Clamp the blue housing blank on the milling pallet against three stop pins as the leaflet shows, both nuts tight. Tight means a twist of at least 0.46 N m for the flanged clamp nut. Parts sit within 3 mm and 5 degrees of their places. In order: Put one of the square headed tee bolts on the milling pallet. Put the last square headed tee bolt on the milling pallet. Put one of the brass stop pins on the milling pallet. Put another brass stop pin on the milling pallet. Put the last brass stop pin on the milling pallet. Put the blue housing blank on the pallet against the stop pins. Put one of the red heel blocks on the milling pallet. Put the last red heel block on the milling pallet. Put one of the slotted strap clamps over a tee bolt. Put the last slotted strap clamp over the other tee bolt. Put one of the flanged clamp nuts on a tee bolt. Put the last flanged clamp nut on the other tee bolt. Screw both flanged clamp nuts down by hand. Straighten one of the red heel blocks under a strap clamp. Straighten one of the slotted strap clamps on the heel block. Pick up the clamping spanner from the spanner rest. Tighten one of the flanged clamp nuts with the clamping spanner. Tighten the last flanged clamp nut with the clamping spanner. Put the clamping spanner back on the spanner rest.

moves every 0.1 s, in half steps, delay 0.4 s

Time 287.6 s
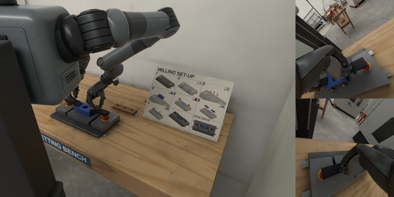C529 R435630463500600501404500473014t517532624i525561625m506565625r487542557e516525438 L398630484500600499536500593013t517470624i525436626m506445624r487458556e339554464

R498500501498410499500i500505500r500499506e447520542 L498500501499408498500t500503500r500501506
R498500499498416499500i500500501r500500505 L498500499500414500500r500501505
R498498499499432498500i500498500 L499498498500430500500i500501500
R501500498500454500500r500500502e465500522 L502498499499452498500i500501500r500500502
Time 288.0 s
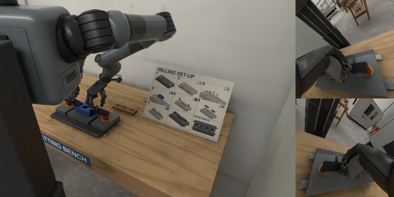C529 R436630464500600501425501434033t517523624i526572624m506573625r487541561e510529442 L398630484500600500490500600032t516478624i526429625m506431625r487459561e332554461

R504500499500476500500 L502500499499476498500
Lr500500501
hold
hold
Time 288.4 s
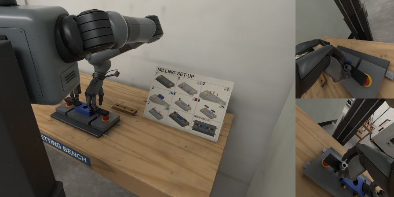C529 R435630464500600501466501406034t517522624i526571625m506572625r487540566e501532449 L398630484500600500442500581033t516478623i526428624m506428625r487460566e320556455

Rt500504500i500497500m500495499 Lt500497500i500503500m500504500
Rt500505500i500496500m500494499 L499500498t500495500i500504500m500505500
Rm500494500 Li500504500m500505500
R500500500t500504500i500496500m500496500 Lt500496500i500504500m500505500
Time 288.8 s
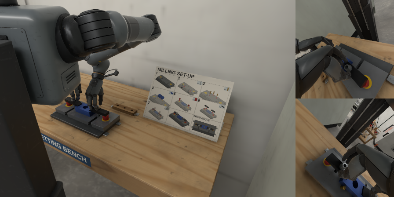C529 R436630464500600501469501405034t517522624i526571624m506572625r487540567e500531450 L398630484501600500439501579033t516478623i526429624m506428625r487460567e320556454

Rt500504500i500496500m500496500 Lt500496500i500504500m500505500
Ri500496500m500495500 Li500504500m500505500
Rt500504500i500496500m500495500 Lt500497500i500504500m500506500
Rt500504500i500496500m500501500 Lt500496500i500504500m500506500
